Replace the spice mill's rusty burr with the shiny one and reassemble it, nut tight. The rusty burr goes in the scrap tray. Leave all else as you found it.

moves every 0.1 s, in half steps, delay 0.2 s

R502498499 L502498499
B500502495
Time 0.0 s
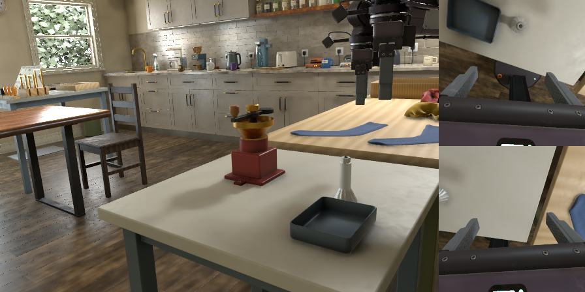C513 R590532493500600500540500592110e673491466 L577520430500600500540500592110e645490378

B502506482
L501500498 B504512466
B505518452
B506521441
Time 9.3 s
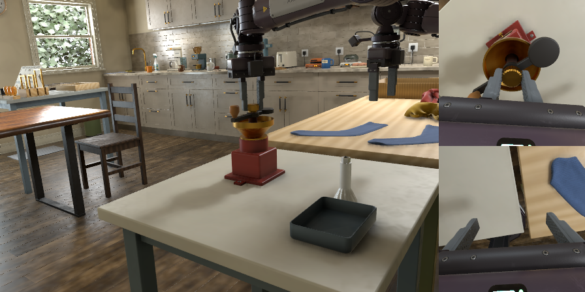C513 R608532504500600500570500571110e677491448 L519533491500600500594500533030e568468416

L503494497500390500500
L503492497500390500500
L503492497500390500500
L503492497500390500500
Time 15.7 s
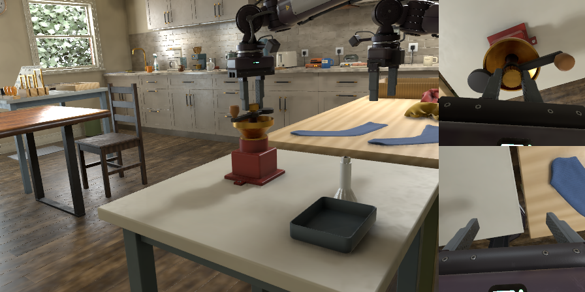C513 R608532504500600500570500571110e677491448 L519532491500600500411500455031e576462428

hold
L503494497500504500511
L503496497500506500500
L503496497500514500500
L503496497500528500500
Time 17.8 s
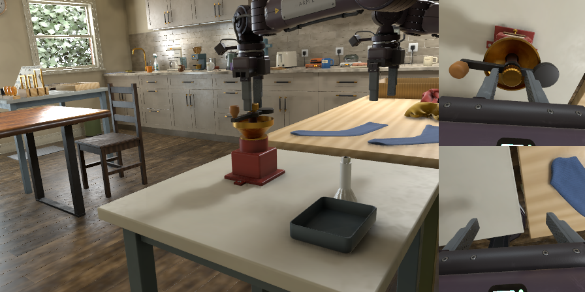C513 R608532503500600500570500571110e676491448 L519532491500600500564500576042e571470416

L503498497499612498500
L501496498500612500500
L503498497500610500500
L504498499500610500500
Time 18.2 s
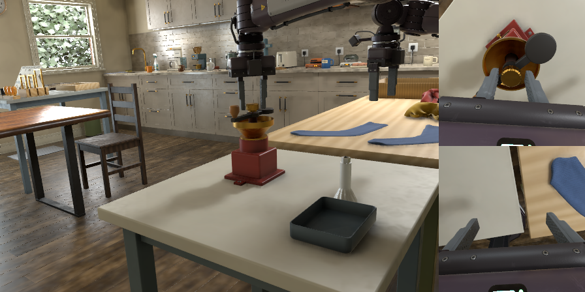C513 R608532504500600500570500571110e676491448 L519532491500600500600500500042e565466417

L501496498500610500500
L501496498500604500479
L503496495500570500500
L503498497500530500500
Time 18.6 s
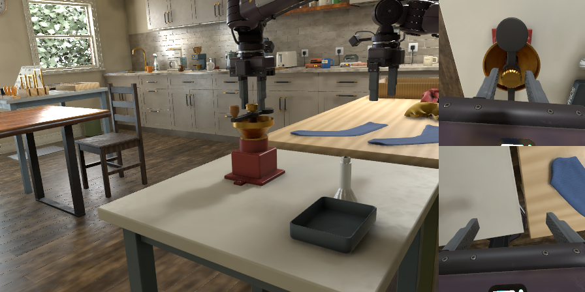C513 R608532504500600500570500571110e676491448 L519532491500600500566500425042e559459419

L503498497500506500500
L505498497500488500500
L505496497500448500500
L505496497500410500500
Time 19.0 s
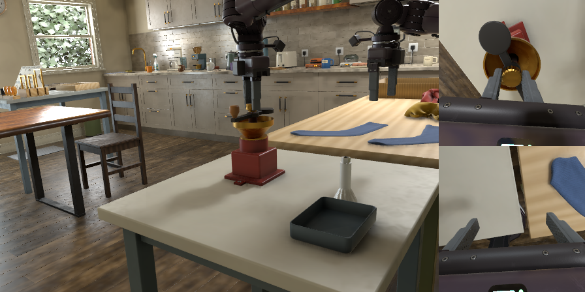C513 R608532504500600500570500571110e676491448 L519532491500600500538500407031e557456420

L505496497502394499500
L505496497502392499500
L505496497500392500500
L505496497500390500500
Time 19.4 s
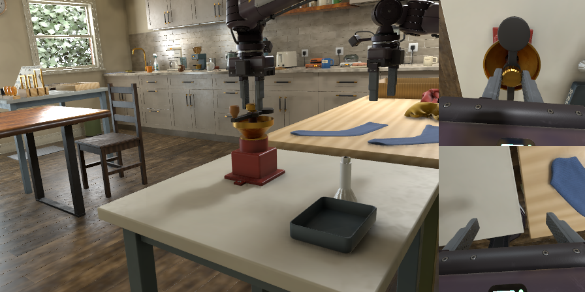C513 R608532504500600500570500571110e676491448 L519532491500600500582500443031e560461418

L505496497500390500500
L505496497500392500500
L505496497500392500500
L503494497500392500500
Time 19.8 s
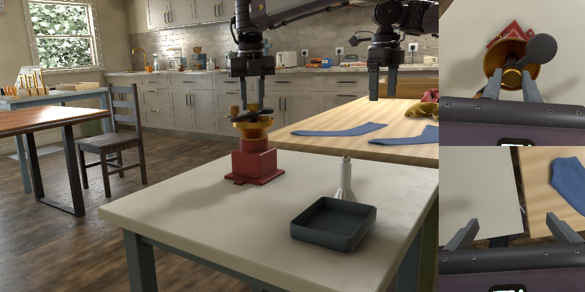C513 R608532504500600500570500571110e676491448 L519532491500600500597500523031e566467417

L503494497500390500500
L503494497500390500500
L503494497502392499500
L505494497502392499500
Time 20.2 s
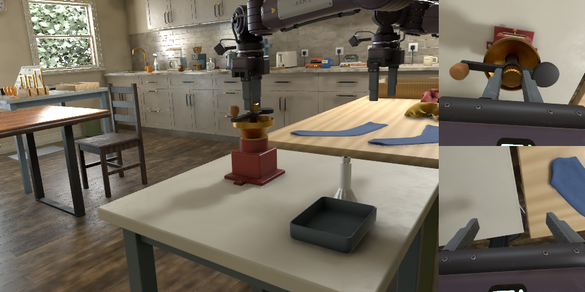C513 R608532504500600500570500571110e676491448 L519532491500600500549500587031e571470416

L505494497500390500500
L505494497500390500500
L505494497500392500500
L505494497500392500500
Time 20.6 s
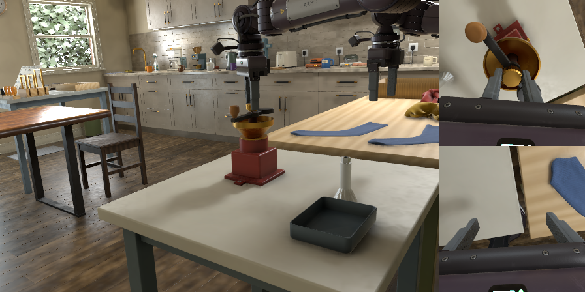C513 R608532504500600500570500571110e676491448 L519532491500600500468500595031e574471418

L505492497500392500500
L505492497500390500500
L505492497502390499500
L505492497502392499500
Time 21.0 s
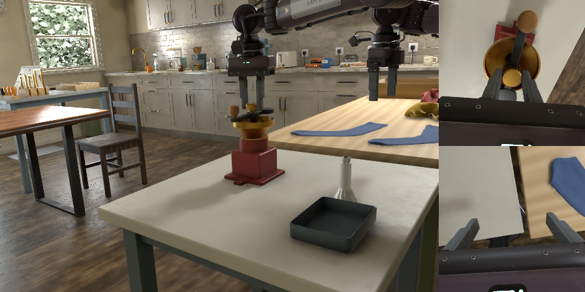C513 R608532504500600500570500571110e677491448 L519532491500600500409500541031e575468422

L505492497500392500500
L505492497500390500500e494460531
L505492497500390500500e493462527
L505492497499398498500e492464523
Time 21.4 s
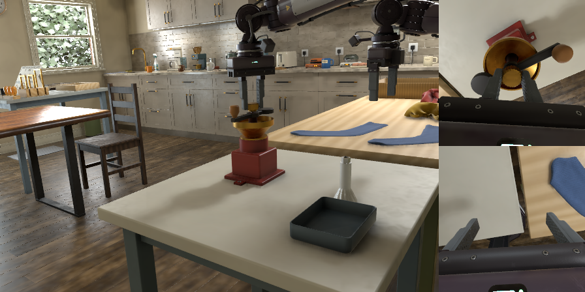C513 R608532504500600500570500571110e677491448 L519532491500600500408500460031e576462428

L505492497499438498500e491474515
L505492497500480500500e494484508
hold
L505492497500500500500
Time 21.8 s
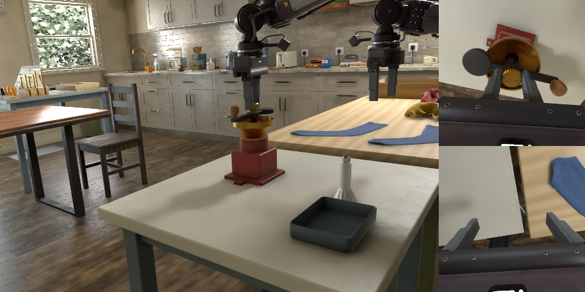C513 R608532504500600500570500571110e677491448 L519532491500600500452500412031e576457432

L505492497500500500511
L505494497
L505496497500504500500
L505496497500512500500
L503496497500526500500
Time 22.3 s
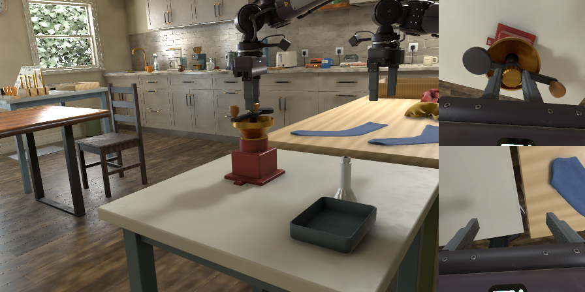C513 R608532504500600500570500571110e677491448 L519532491500600500456500410031e576457432

L499498496500562500500
L499498496500596500500
L501498496500608500500e497532474
L503498495500610500500
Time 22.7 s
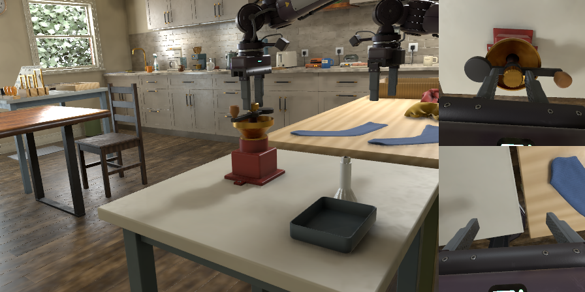C513 R608532504500600500570500571110e677491448 L519532491500600500427500431042e575458431

L503498495500612500500
L501496498502612499500
L501498498502610499500
L501500496500610500500
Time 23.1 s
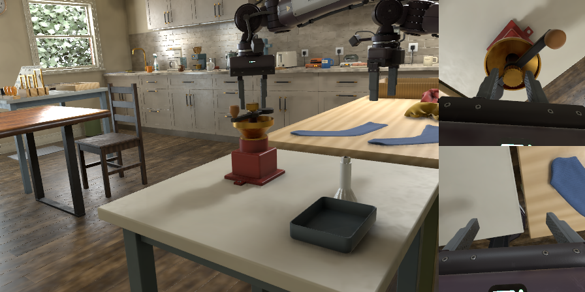C513 R608532504500600500570500571110e676491448 L519532491500600500401500510042e575465425

L501498496500610500500
L501498498502610499500
L502498499502612499500
L503498497500610500500
